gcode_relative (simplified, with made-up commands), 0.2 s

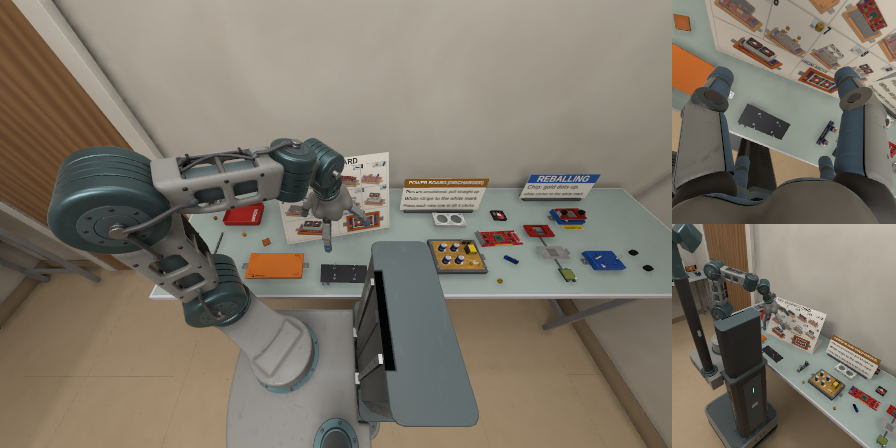R -56 -332 239, -10 -29 -95, -98 22 4, 160, tips 0 -93 158, 93 0 158, 0 93 158, -93 0 158. Base. Head -90 52. Camera -60 88 746, 0 -62 -79, -100 0 0

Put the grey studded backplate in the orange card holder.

G91 G1 X-0.2 Y-0.1 Z0.4 A10.3 B-3.6 C-0.3 S160.4
